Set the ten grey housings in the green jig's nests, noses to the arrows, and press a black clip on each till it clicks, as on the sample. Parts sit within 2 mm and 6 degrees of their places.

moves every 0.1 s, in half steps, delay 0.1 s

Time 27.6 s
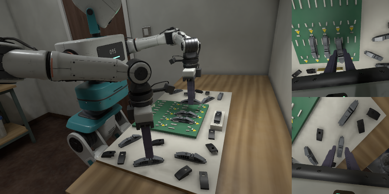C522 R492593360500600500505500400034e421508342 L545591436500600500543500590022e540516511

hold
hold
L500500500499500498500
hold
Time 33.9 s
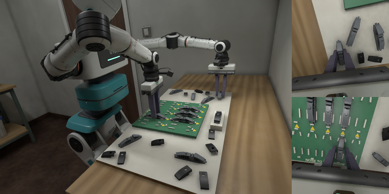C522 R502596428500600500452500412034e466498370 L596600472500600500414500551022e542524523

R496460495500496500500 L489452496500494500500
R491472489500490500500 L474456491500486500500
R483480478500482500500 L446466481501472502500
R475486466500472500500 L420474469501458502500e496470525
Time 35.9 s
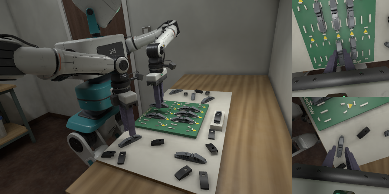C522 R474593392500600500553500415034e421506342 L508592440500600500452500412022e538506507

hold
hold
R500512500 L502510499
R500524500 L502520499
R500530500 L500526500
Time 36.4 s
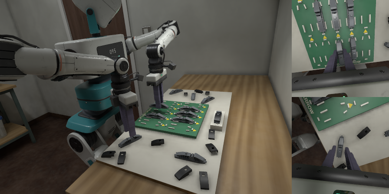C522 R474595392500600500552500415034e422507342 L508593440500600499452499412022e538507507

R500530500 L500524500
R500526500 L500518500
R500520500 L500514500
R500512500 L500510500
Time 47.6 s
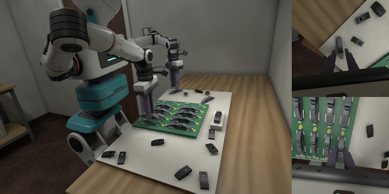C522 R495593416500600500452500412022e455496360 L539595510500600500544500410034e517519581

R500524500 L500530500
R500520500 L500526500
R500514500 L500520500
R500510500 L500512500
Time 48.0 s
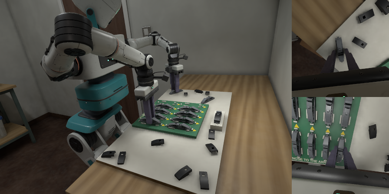C522 R495598416500600500452500412022e457499360 L539602510500600500544500410034e517520581

R500506500500500500512 L500508500500500500466
hold
hold
R500500500
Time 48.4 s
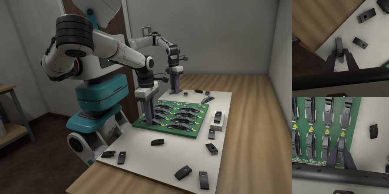C522 R495599416500600500452500412032e457500360 L539603510500600500544500410034e518521581

hold
hold
L500498500
R500490500 L500490500
R500480500 L500480500
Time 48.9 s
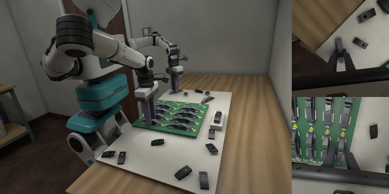C522 R495599416500600500452500412034e457500360 L539603510500600500544500410022e518521581

R500466500 L500466500
R499456498 L500454500500502500500e496482501
R496460495 L500452494500508500500e500480497
R489472488500498500500 L501456489501520502500
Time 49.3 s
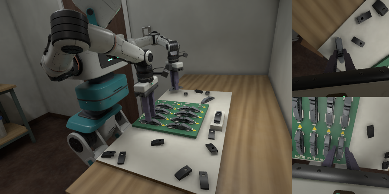C522 R495592416500600500452500412034e455497359 L539596510500600500544500410022e517519581

R477480477500494500500 L504466478501542502500
R467486465500492500500 L508474466500562500500
R459492456500490500500 L507486459500578500500
R453496453498488501500e440504465 L507494454500586500500
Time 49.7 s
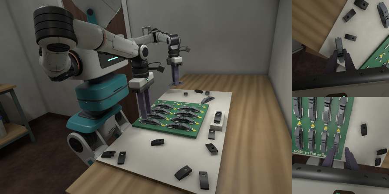C522 R491587411500600500456500410034e447495355 L540588505500600500515500401022e520515577

R452500452498488501500e434504468 L510498451499590498500
R452500452500488500500e428508470 L510500451499590498500
R452500452500488500500 L509500452500590500500
R452500449498488501500 L509498452500592500500
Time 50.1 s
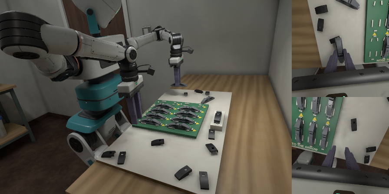C522 R480587401501600500464500407034e432497348 L542587495500600500450500414022e527512568

R451502450500488503500 L510500451499592498500e524490455
R452500452498490501500 L510500454499590498500e521490455
R451500450498490501500 L509500452499590498500e520494456
R454502450498488501500 L509500452500592500500e520498453
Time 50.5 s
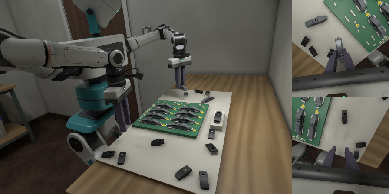C522 R470587390500600500472500404034e414503342 L544587484500600500406500466022e533510558

R454508450498488501500e415560495 L510498451500592500500e520500456
R453514453498488501500 L510500454499592498500e516500454
R459520459500490503500 L509500452499590498500
R469524468498492501500 L509500452499590498500
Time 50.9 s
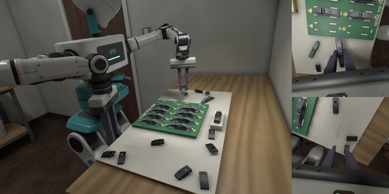C522 R461588381500600500480500402034e394515341 L545587475499600500403499526022e537510548

R480524477 L510502454499592498500
R487518488500498500500 L511500453499592498500e510504454
L510500451500592500500e509502452
L509500452500590500500e507504454
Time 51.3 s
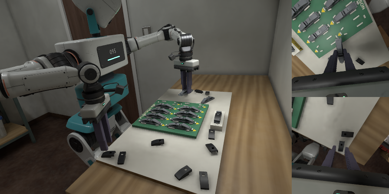C522 R454593374500600500486500401034e386521343 L548587463500600500450500587022e539511537

L510506454499590498500e506508455
R500500500 L508510455499588498500e504510459
L507514459499574498500e502510463
L506518468499560498500
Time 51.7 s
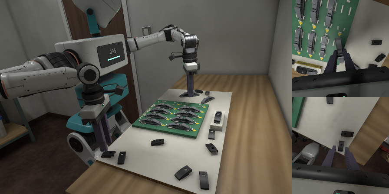C522 R454594374500600500486500401034e386521343 L550588453500600501516499599022e541513527

L504518480500540500500
L502512490498522501500
L502506496
L502502499499502498500
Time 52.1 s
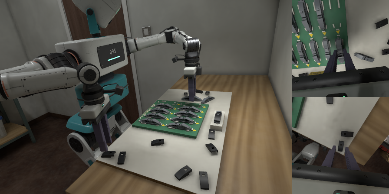C522 R454594374500600500486500401034e386522343 L550592448500600500547500588022e541516522

hold
hold
L500510500501500502500
L500520500
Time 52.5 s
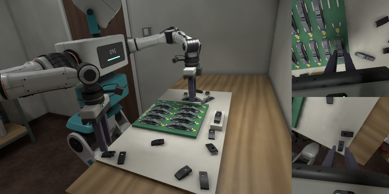C522 R454594374500600500486500401034e386522343 L551592448500600500548500588022e541516522

L498526501
L498524501
L500520500
L502514499
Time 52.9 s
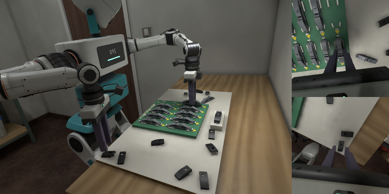C522 R454594374500600500486500401034e386522343 L551597448500600500548500588022e541518521

L500510500
L500506500500500500512
hold
hold
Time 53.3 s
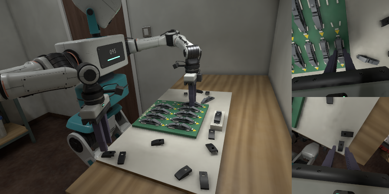C522 R454594374500600500486500401034e386522343 L551599448500600500548500588022e542520521

hold
L498500501
hold
L500498500
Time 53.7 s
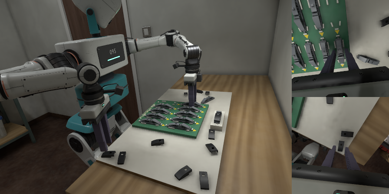C522 R454594374500600500486500401034e386522343 L551599448500600500548500588034e542520521

L502490499
L500480500
L500466500
L500458500e497472503
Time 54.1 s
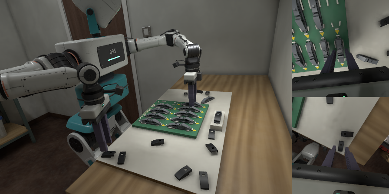C522 R454594374500600500486500401034e386522343 L551597448500600500548500588034e541519521

L505462503500492500500e497474505
L512470508500482500500
L527480519500466500500
L541486528500448500500
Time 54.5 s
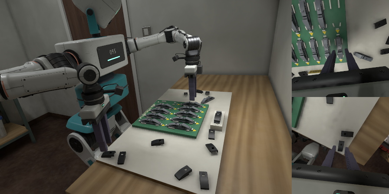C522 R454594374500600500486500401034e386522343 L552589449500600500542500591034e541514523

L550492536500434500500
L557496540500428500500
L558506539500426500500e499496520
L556514539500428500500
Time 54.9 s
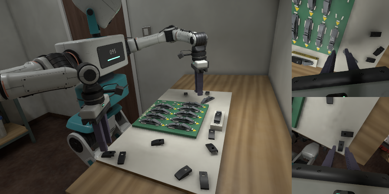C522 R454594374500600500486500401034e386522343 L562587456500600500497500600034e541514528

L548520533500438500500
L538526528500450500500
L526522517502466499500
L515516508502482499500
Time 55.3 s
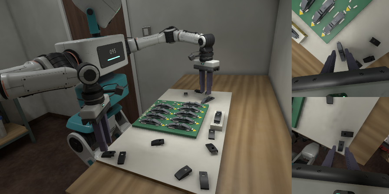C522 R454594374500600500486500401034e386522343 L573591463499600499451500587034e541516531

L507508502
hold
L498500501500500500500
hold
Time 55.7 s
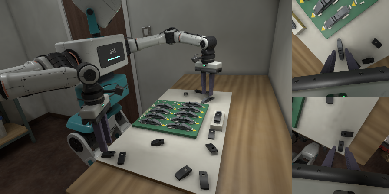C522 R454594374500600500486500401034e386522343 L575593465500600500444500583034e541517531

L499502498
L499512498
L500524500
L500530500
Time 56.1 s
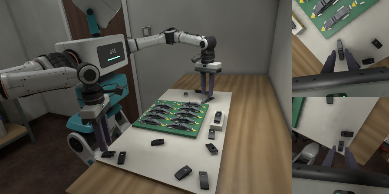C522 R454594374500600500486500401034e386522343 L575594464500600500444500583034e541517531

L500532500
L500526500
L500520500
L500512500
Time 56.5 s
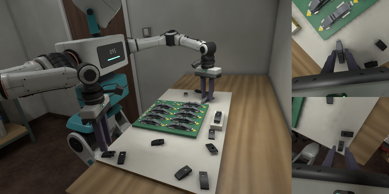C522 R454594374500600500486500401034e386522343 L575600465500600500444500583034e541520530

L500508500500500500466
L500504500
hold
hold
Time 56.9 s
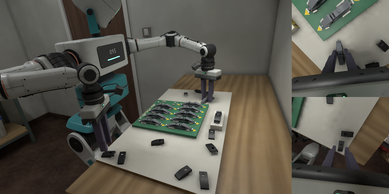C522 R454594374500600500486500401034e386522343 L575603465500600500444500583022e541521530

hold
L500490500e500488497
L500480500
L499464498
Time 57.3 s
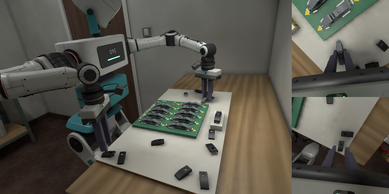C522 R454593374500600500486500401034e386522343 L575601465500600500444500583022e541521530

L498456501500498500500
L493452501500490500500
L483456499500480500500
L462464499500458500500
